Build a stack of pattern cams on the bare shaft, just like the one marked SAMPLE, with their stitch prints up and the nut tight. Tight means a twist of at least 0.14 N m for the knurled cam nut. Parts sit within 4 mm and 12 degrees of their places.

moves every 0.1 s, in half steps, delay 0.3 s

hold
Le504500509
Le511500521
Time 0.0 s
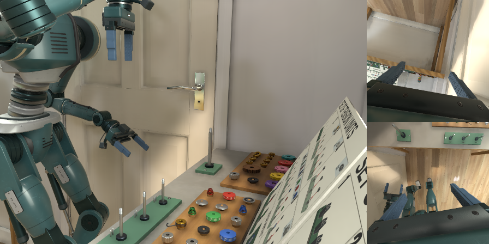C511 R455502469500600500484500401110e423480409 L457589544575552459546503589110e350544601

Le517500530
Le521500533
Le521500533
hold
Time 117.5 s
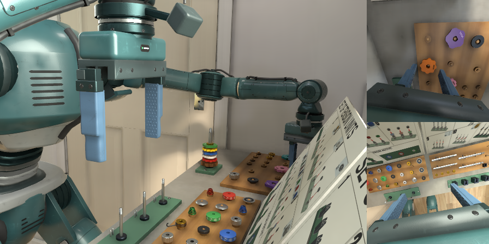C511 R482528344500600500460500408110e437506294 L582574451500600500432500573056e520520494

L500520500
L500508500
hold
hold
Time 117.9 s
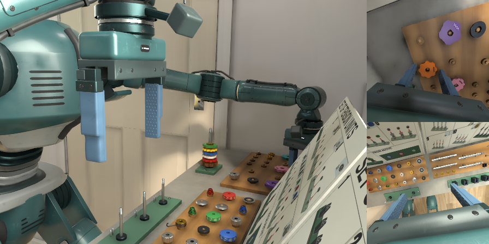C511 R482528344500600500460500408110e437506294 L581579451500600500441500581051e520521494

hold
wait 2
L499476502
L492448505500498500500
L463424517500496500500
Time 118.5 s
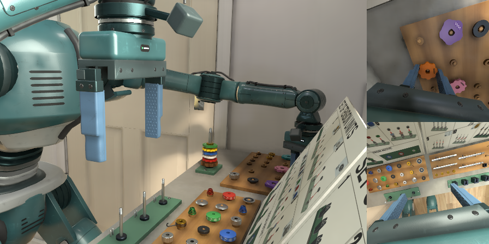C511 R482528344500600500460500408110e437506294 L582579451500600500441500580044e520522494

L432418533500494500500
L405428549499490502500
L388446557501490503500e438474603
L380456559501490503500e428474599
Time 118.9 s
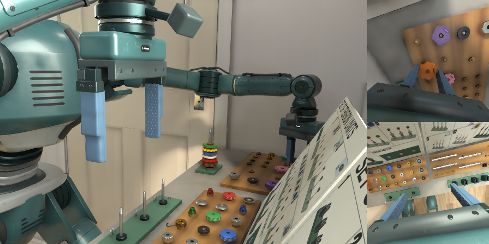C511 R482528344499600500460500408110e437506294 L574566455501600500438501579044e517517504

L380456559501488503500e425472590
L380456559500488504500e417470583
L382456560500488504500
L386456558499488502500
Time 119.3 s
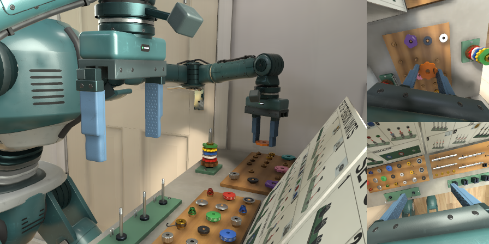C511 R482528344499600500460500408110e437506294 L548554468501600500432501573044e502511524

L393462553501490503500
L421486540501494503500
L452512524501496503500
L479520511
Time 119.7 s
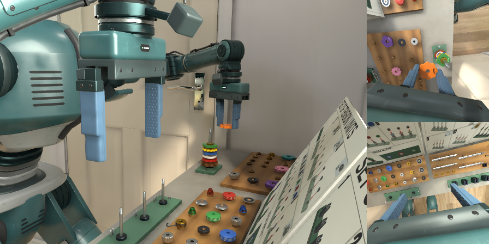C511 R482528344500600500460500408110e437506294 L527546479501600500427501568044e483506538

L493512503
hold
hold
hold
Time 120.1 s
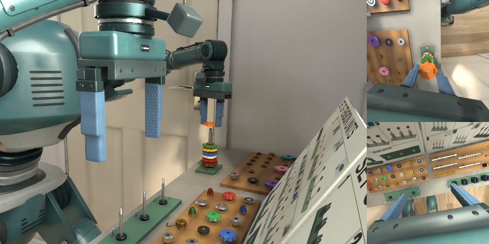C511 R482528344499600500460500408110e437506294 L521548482500600500425500567044e476504541

L501502498
hold
L502506501
L501508503
L499510502
L498510499
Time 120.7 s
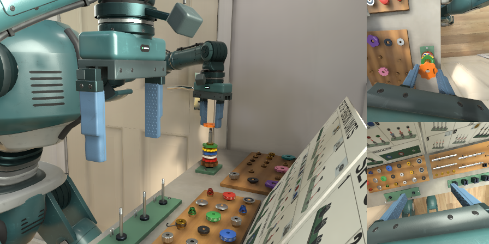C511 R482528344500600500460500408110e437506294 L521549482500600500426500567044e476504541

L500512500
L500512500
L500512500
L500512500
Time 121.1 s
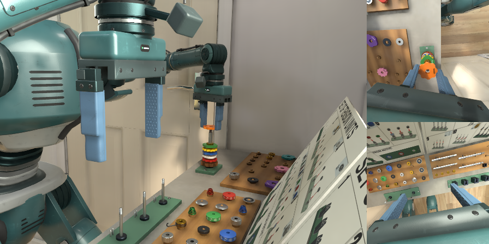C511 R482528344500600500460500408110e437506294 L521551482500600500425500567044e475504541

L500510500
L500510500498502499500
L500510500
L500506500500500500500
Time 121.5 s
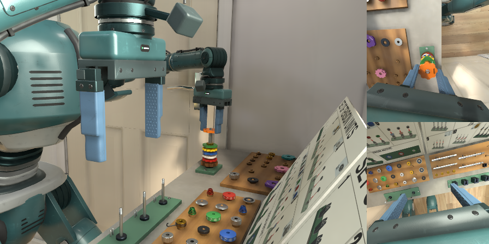C511 R482528344500600500460500408110e437506294 L521554482500600500425500567044e475504541

hold
hold
L500512500
L500526500
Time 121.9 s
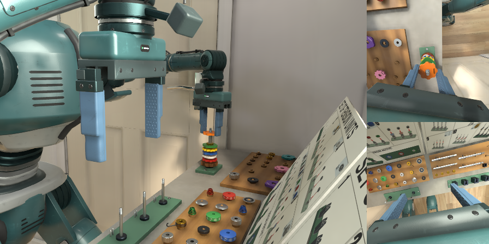C511 R482528344500600500460500408110e437506294 L521555482500600500426500567044e475504541

L500532500
L500528500500500500514
L499518502500500500509
hold
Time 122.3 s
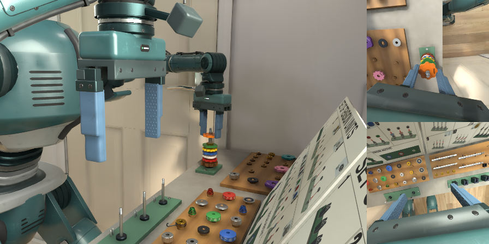C511 R482528344500600500460500408110e437506294 L521558482500600500426500567044e475504541

L500500500
hold
hold
L500478500
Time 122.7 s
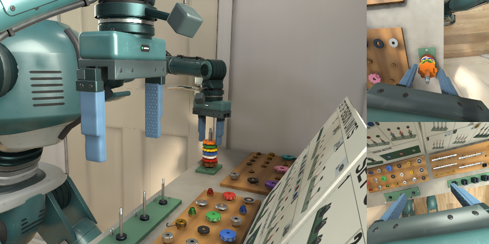C511 R482528344500600500460500408110e437506294 L521562482500600500426500567053e474504541

L500452500
L504428500500502500500
L511420505500506500478
L538452515500520500500
L567496525500536500500
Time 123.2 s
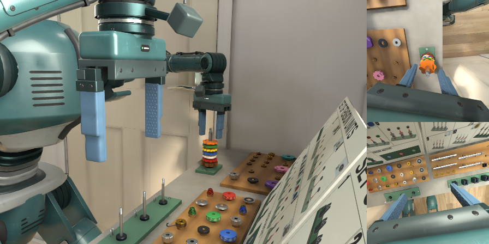C511 R482528344500600500460500408110e437506294 L521550482500600500427500568052e475503541

L593532537499550502500
L605546543500558500500
L613552545500560500500
L615550546501562498500
